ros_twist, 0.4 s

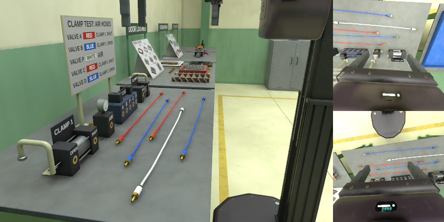R 302 -32 388, 0 1 -100, 0 100 1, 110. L 490 384 387, 0 1 -100, 0 100 1, 110. Base. Camera 238 1062 382, 22 -92 -32, -97 -24 0

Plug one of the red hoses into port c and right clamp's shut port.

right_twist: {linear: {x: 0.013, y: 0.019, z: -0.003}, angular: {x: -0.02, y: 0.01, z: 0.00}}
right_gripper: {position: 0.110}
left_twist: {linear: {x: 0.013, y: 0.019, z: -0.011}, angular: {x: -0.02, y: 0.01, z: 0.00}}
left_gripper: {position: 0.110}
cmd_vel: {linear: {x: 0.119, y: 0.122}, angular: {z: 0.123}}
